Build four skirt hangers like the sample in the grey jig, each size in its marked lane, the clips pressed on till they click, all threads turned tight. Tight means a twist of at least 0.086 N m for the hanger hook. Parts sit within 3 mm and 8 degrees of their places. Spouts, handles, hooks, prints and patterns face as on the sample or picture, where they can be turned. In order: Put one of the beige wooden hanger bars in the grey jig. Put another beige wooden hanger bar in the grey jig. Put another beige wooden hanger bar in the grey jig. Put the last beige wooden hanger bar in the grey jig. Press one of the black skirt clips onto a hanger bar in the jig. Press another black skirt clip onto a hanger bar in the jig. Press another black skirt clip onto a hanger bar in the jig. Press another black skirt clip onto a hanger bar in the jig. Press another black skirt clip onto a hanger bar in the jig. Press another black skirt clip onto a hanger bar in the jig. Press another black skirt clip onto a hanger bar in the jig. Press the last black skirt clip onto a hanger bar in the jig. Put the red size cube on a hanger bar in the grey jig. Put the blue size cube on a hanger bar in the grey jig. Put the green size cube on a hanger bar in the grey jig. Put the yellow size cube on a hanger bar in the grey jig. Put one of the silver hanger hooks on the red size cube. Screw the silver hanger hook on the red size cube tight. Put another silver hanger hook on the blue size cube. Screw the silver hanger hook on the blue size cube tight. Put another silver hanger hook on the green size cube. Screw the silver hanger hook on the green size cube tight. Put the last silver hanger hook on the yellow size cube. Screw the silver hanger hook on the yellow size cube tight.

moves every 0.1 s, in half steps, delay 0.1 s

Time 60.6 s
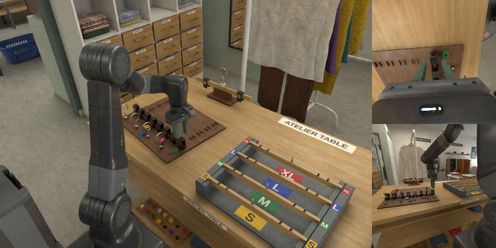C537 R484689485501600500425501434038e443577421

hold
R500498498
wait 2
R500512498500502500500
R500526500
R498532500500502502500
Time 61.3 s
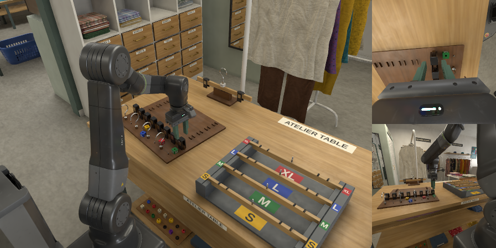C537 R485690484501600500424501435038e444577421

R498530498
R500526496500500500500
R500520498
R500510500
hold
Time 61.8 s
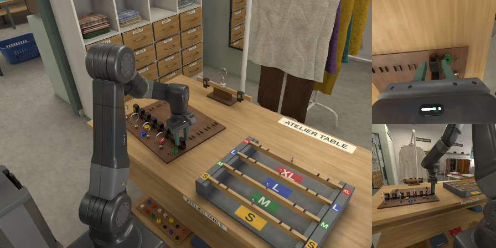C537 R484698484500600500424500435038e446579426

hold
R498498498500500500462
hold
hold
hold
hold
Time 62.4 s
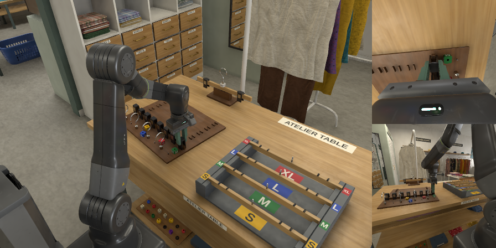C537 R484698485500600500424500435022e446579426

hold
R500478498
R502456498
R512434490
R528422482500498500500
R554430470
